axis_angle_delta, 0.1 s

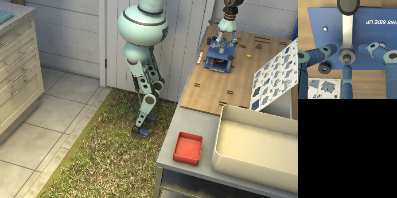R 465 -287 979, -1 0 -100, 49 87 0, 41, tips 0 -29 147, 25 14 146, -25 14 147. Base. Camera 460 -1946 1755, -18 79 -59, 96 27 8

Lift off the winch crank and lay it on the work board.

position: 0.0 0.0 -0.1; rotation: -0.51 -0.85 -0.15 0.1; gripper: 4.0; thumb: 0.0 0.2 0.0; index: -0.2 -0.1 0.0; middle: 0.2 -0.1 0.0
base: 0.0 0.0 0.0
